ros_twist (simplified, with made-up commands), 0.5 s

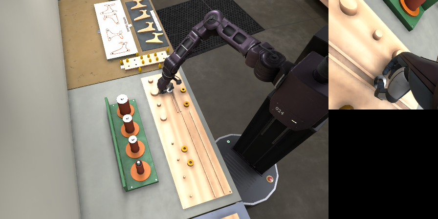R 245 -525 6, -39 14 -91, 82 -39 -41, 7, tips 14 25 91, 15 53 90, 5 37 61, -8 34 54, -18 33 49. Base. Camera 761 17 1028, -35 -39 -85, -75 66 1

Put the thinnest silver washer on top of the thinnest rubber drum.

twist: {linear: {x: -0.001, y: 0.001, z: 0.001}, angular: {x: 0.00, y: 0.00, z: 0.00}}
gripper: {position: 0.024}
thumb: {thumb_x: -0.001, thumb_y: -0.001, thumb_z: 0.000}
index: {index_x: -0.004, index_y: 0.014, index_z: 0.000}
middle: {middle_x: 0.000, middle_y: 0.000, middle_z: 0.000}
ring: {ring_x: 0.000, ring_y: 0.000, ring_z: 0.002}
little: {little_x: 0.000, little_y: 0.000, little_z: 0.003}
cmd_vel: {linear: {x: 0.000, y: 0.000}, angular: {z: 0.000}}
